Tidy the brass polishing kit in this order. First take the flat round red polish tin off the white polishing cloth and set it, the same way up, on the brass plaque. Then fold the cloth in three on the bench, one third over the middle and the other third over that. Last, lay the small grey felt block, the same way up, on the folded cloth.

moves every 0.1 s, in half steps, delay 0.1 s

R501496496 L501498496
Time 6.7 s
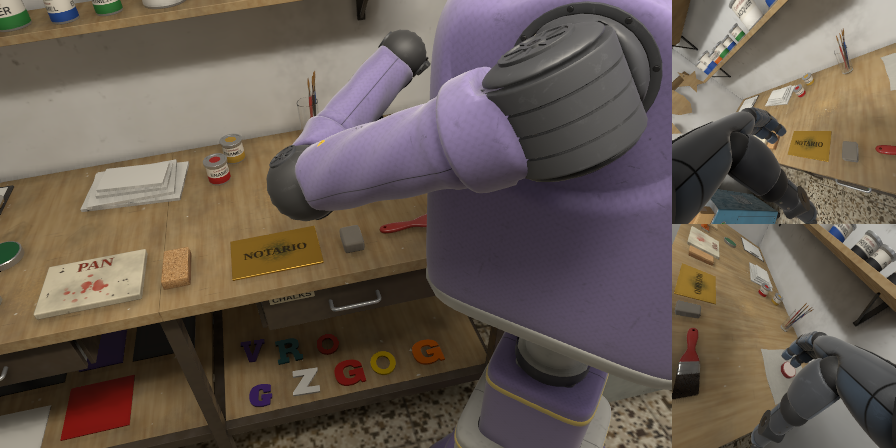C540 R576644535501600499417501556082t517489604i526592607m507592607e641541524 L500623462500600500582500443083t517511604i526408607m507408607e482591382

R494494507500504500500 L495498485
R485490523500510500500 L484498468
R473484541500516500500 L470498449
R459478557502524500500 L461498433
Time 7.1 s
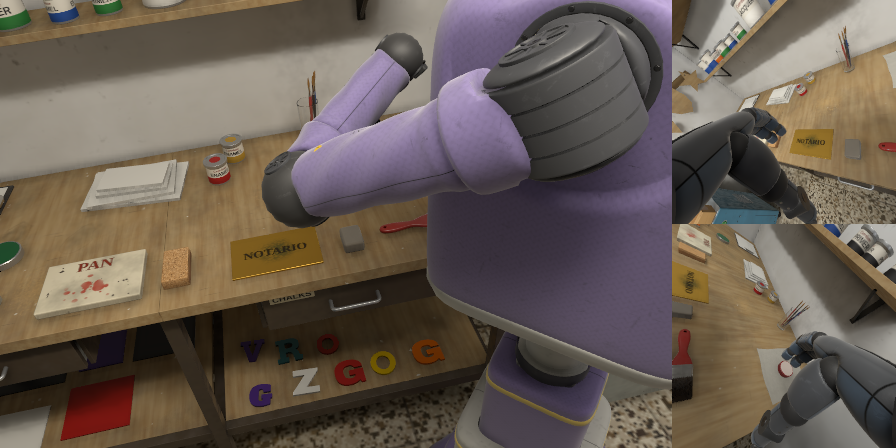C540 R572642541501600499421501562082t517489604i526592607m507592607e638540526 L497623456500600500582500443083t517511604i526408607m507408607e479591376

R453476568502528500500e433480517 L456498419
R450476573500530500500e419474516 L453498414e468490409
R448476575500530502500e414476511 L451498412e471484404
R448476575502530502500 L451496412e478482401
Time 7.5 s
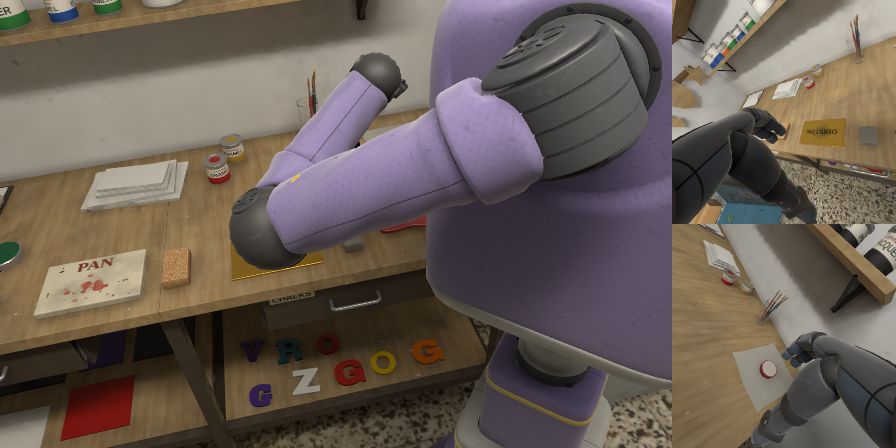C540 R561638557500600499437501578082t517489604i526592607m507592607e622535529 L486623439500600500582500443083t517511604i526408607m507408607e472589356

R452476572502528500500 L454498417e485482405
R456476564500526500500 L457498424e492480410
R465480550500522500500 L466498438e497482428
R474484535502516500500 L476498456e498484449
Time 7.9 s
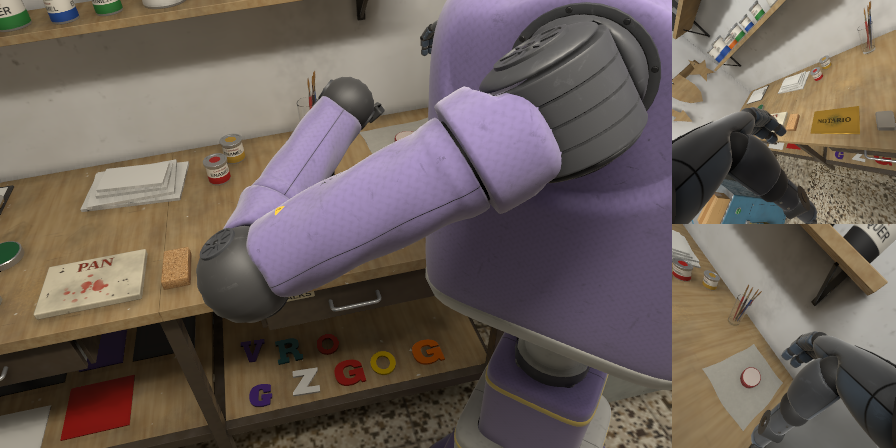C540 R552634571500600499452501588082t517489604i526592607m507592607e607532529 L477623424500600500582500443083t517511604i526408607m507408607e470586341

R488492520502508500500 L489498475
R498496508 L496496489
hold
hold
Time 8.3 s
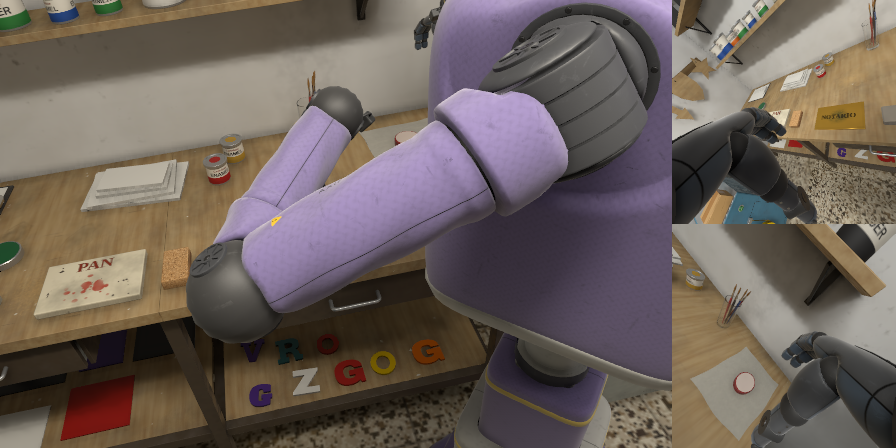C540 R550633575500600500457500590082t517489604i526592607m507592607e600531527 L475623420500600500582500443083t517511604i526408607m507408607e470584333

hold
R501496496
hold
R503494495 L503498496
R503492495
hold
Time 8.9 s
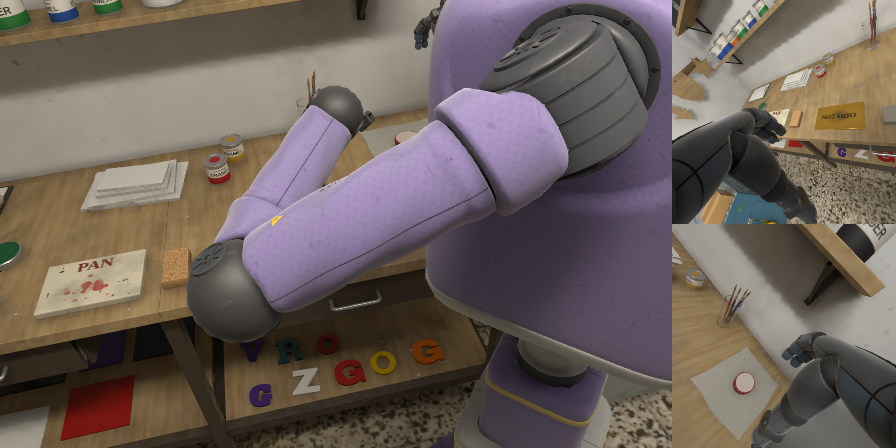C540 R550633575500600500457500590082t517489604i526592607m507592607e600531527 L475623420500600500582500443083t517511604i526408607m507408607e470584333

L501496496
R501498496
hold
E512500
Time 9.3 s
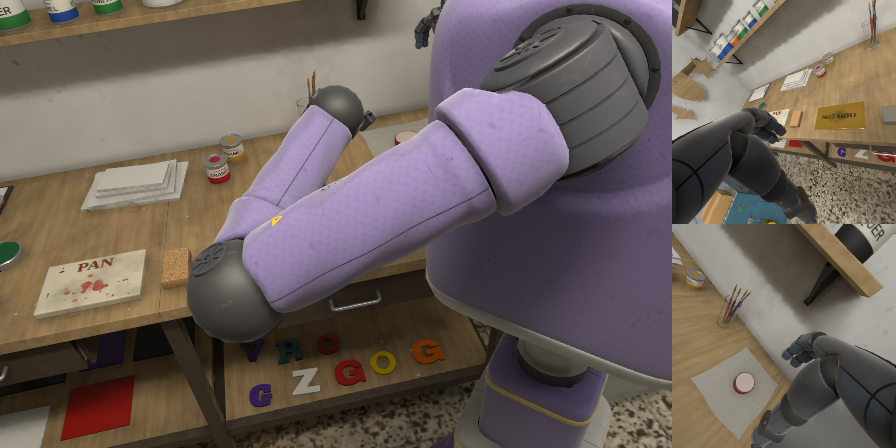C540 R550633574500600500456500590082t517489604i526592607m507592607e600531527 L475622420500600500582500443083t517511604i526408607m507408607e470584333

E535499
E560498
E569497
E556498
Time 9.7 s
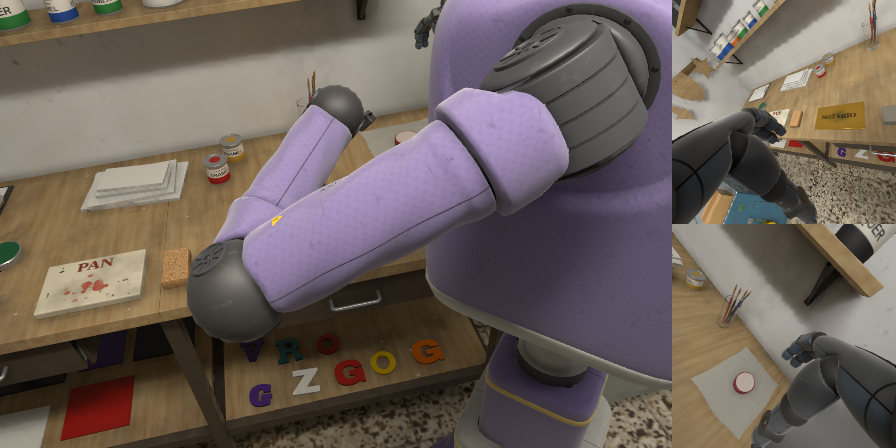C540 R550633574500600500457500590082t517489604i526592607m507592607e600531527 L475622420500600500582500443083t517511604i526408607m507408607e470584333

hold
hold
hold
hold
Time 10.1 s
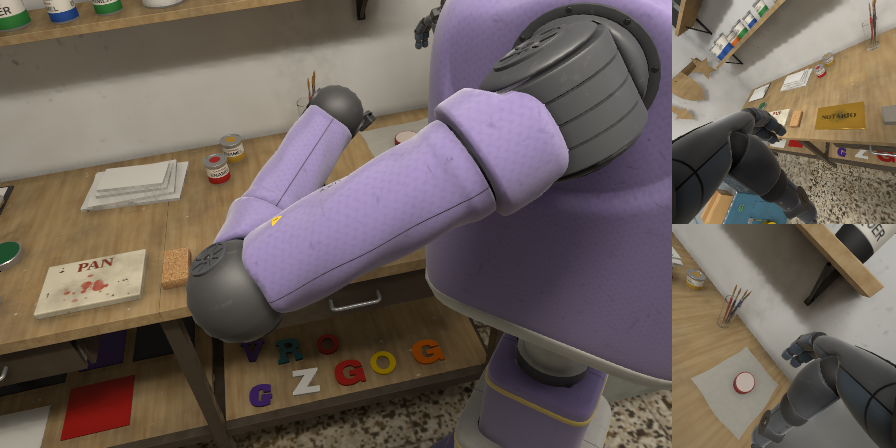C540 R550633574500600500457500590082t517489604i526592607m507592607e600531527 L475622420500600500582500443083t517511604i526408607m507408607e470584333

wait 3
L501500498
L501502498
L502504497e504514500
R502496497 L502506497e505522499
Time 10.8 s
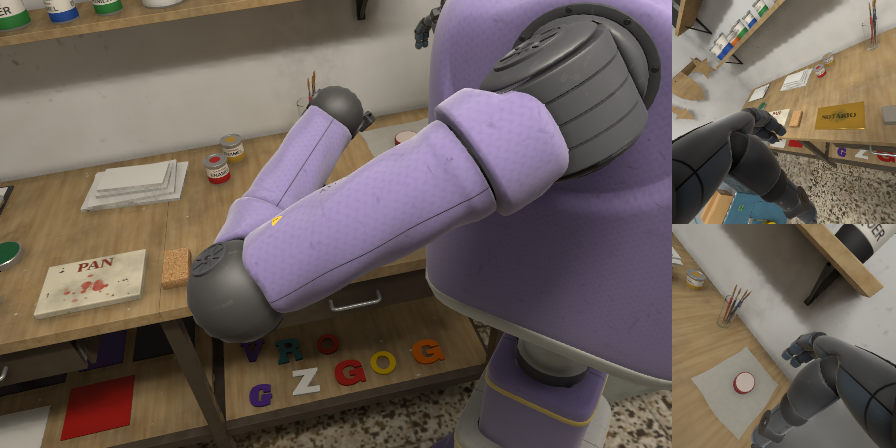C540 R550633574500600500457500590082t517489604i526592607m507592607e600531527 L475623420500600500582500443083t517511604i526408607m507408607e470584333

L502508497e504524500
R501494498 L501510498e504524500
Re496502495 L503514499e504526500
Re496502495 L501516498e503526502
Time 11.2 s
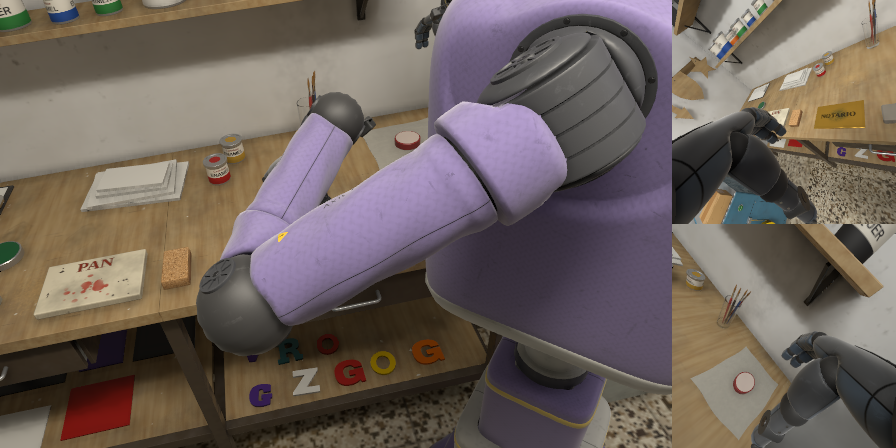C540 R550633574500600500456500590082t517489604i526592607m507592607e600531527 L475626420500600500582500443083t517511604i526408607m507408607e472591333

Re495504493 L502518497e504530500
R502496497e493502492 L502520497e504532500
Re492502491 L502522497e503534502
Re491502488 L501526498e503536502
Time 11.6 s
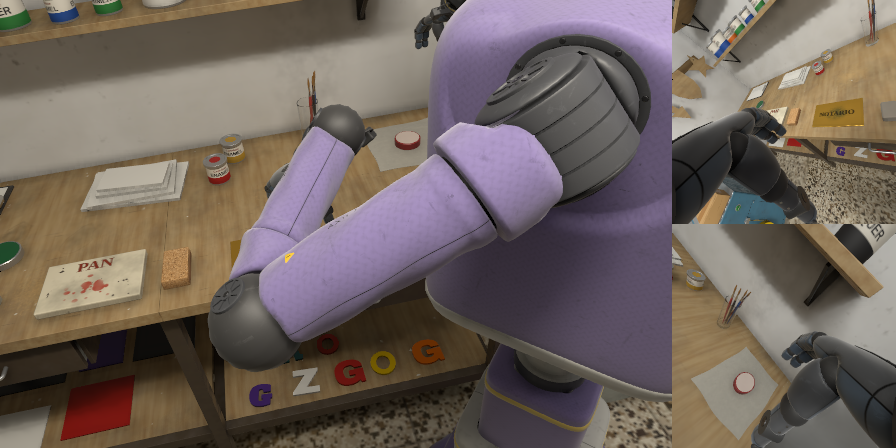C540 R550633574500600500457500590082t517489604i526592607m507592607e600532525 L475630420500600500582500443083t517511604i526408607m507408607e473598333

Re489504487 L501528498e503538502
Re487502486 L501530498e504540500
R502496497e487504483 L502532497e504542500
Re483504481 L502534497e503544502
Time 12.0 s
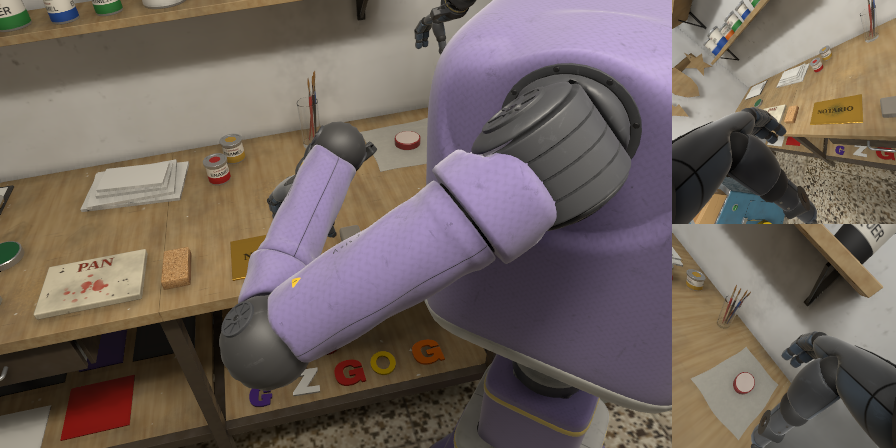C540 R550633574500600500457500590082t517489604i526592607m507592607e599532522 L475637420500600500582500443083t517511604i526408607m507408607e474606333

Re481504477 L501534498e503546502
Re481506477 L501536498e503546502
Re489510480 L502538497e503548502
Re498514483 L502538497e503550502
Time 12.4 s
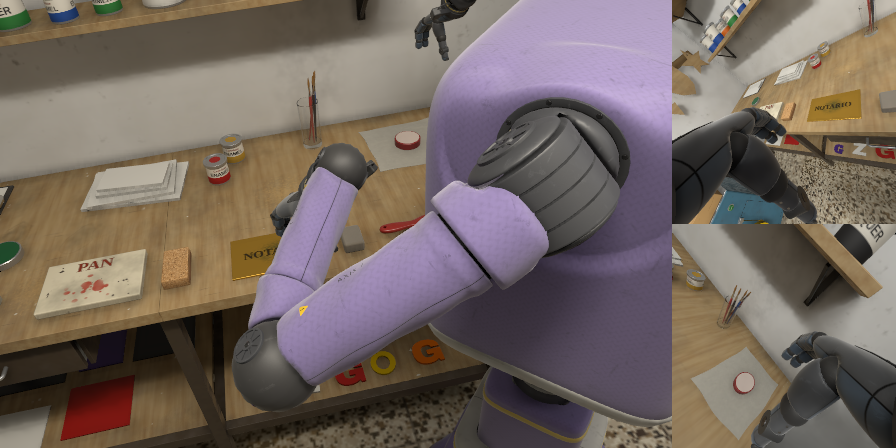C540 R550633574500600500457500590082t517489604i526592607m507592607e597533519 L475645420500600500582500443083t517511604i526408607m507408607e474614333

Re506516485 L501540498e503550502
R504496498e510518487 L501542498e503550502
Re508518486 L501542498e503550502
Re510520487 L501544498e503552502
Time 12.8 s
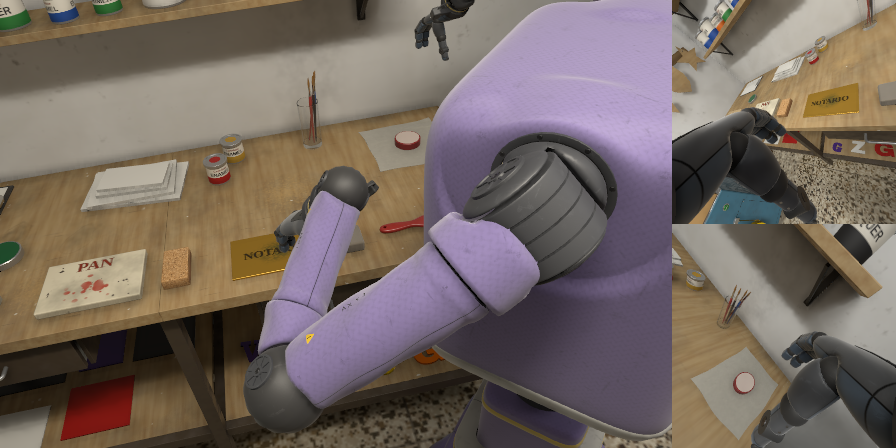C540 R550632574500600500457500590082t517489604i526592607m507592607e599537515 L475655420500600500582500443083t517511604i526408607m507408607e476628333

Re517524491 L501544498e503552502
Re525528496 L502544497e504552500
Re529530498 L504542498e503550502
Re529532498 L503538499e501548503
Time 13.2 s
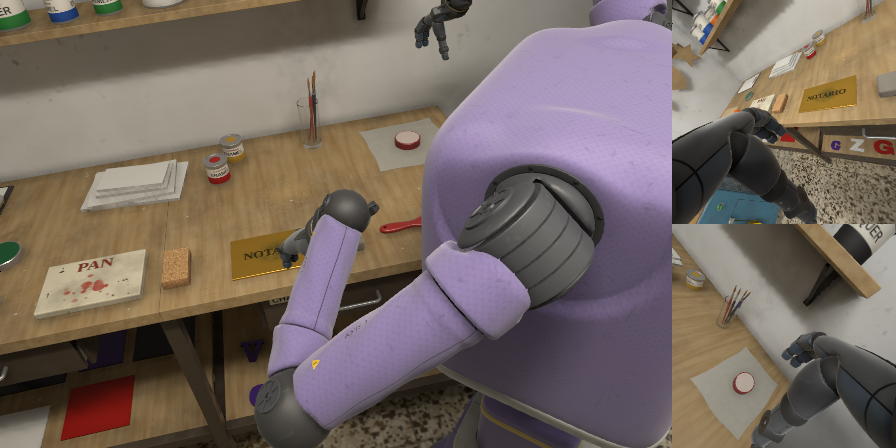C540 R550632574500600500457500590082t517489604i526592607m507592607e604542513 L475666420500600500582500443083t517511604i526408607m507408607e476639333

Re527534497 L501538498e501548503
R501496498e525534496 L501540498e501550503
Re524534498 L501540498e501550503
Re523534497 L501540498e501548503
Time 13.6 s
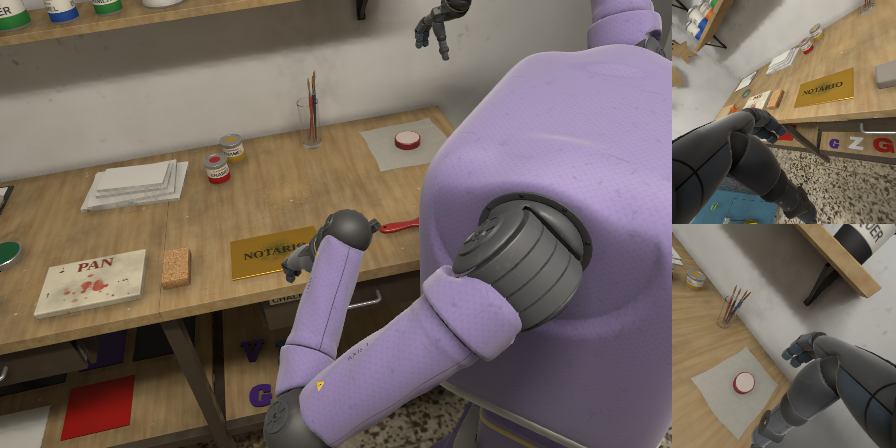C540 R550632574500600500457500590082t517489604i526592607m507592607e610550512 L475675420500600500583500443083t517511604i526408607m507408607e477650334

R502496497e518534497 L501540498e501548503
Re516534496 L501538498e501548503
Re514534496 L501536498e501548503
Re512534495 L501536498e501548503
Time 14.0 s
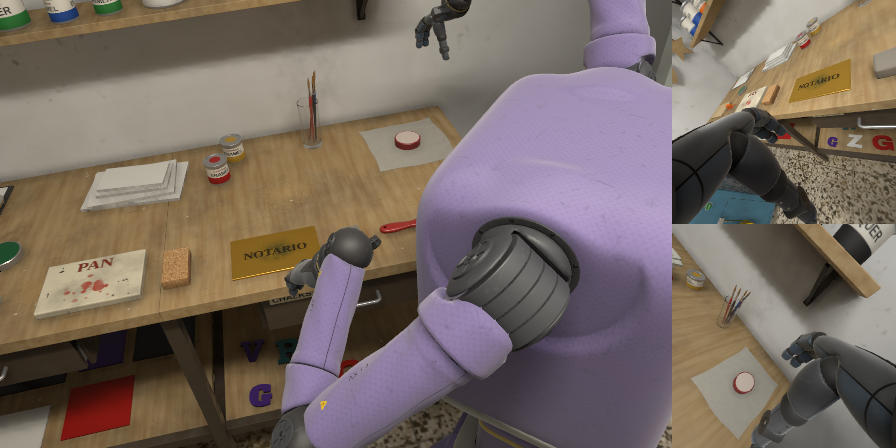C540 R550632574500600500456500590082t517489604i526592607m507592607e613555511 L475683420500600500582500443083t517511604i526408607m507408607e477658334

Re512534495 L502538497e501548503
Re511536497 L502540497e501548503
Re509536496 L501538498e500548504
R502498497502502501500e507536495 L501534498e500550504
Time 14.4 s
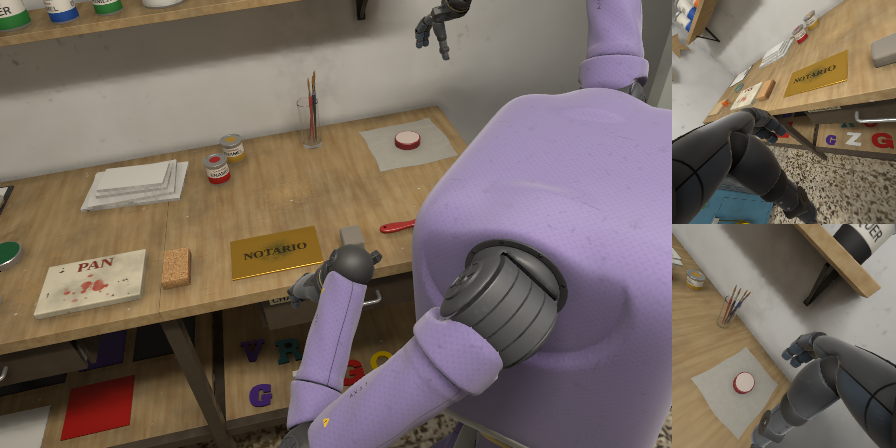C540 R550632574500600500456500590082t517489604i526592607m507592607e617564509 L475693420500600500583500444083t517511604i526408607m507408607e477671335

Re507536495 L501532498e499550506
Re505536496 L501532498e498548508
Re502536497 L501530498e498548508
R501496498e501532498 L501528498e499544506
